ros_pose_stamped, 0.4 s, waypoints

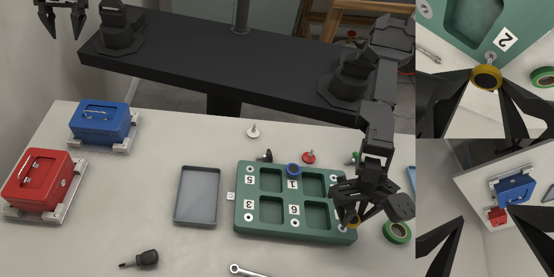R 395 -413 233, 53 13 -84, -16 99 6, 66. L 650 467 92, 36 12 -92, -52 85 -9, 37. Camera 1025 223 748, -60 -18 -78, -31 95 2
right_pose: {position: {x: 0.3954, y: -0.4130, z: 0.2326}, orientation: {x: -0.070, y: 0.956, z: 0.049, w: 0.279}}
right_gripper: {position: 0.0660}
left_pose: {position: {x: 0.6500, y: 0.4665, z: 0.0921}, orientation: {x: -0.273, y: 0.942, z: 0.008, w: 0.194}}
left_gripper: {position: 0.0371}

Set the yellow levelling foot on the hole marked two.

left_pose: {position: {x: 0.6501, y: 0.4655, z: 0.0851}, orientation: {x: -0.274, y: 0.943, z: 0.009, w: 0.189}}
left_gripper: {position: 0.0271}
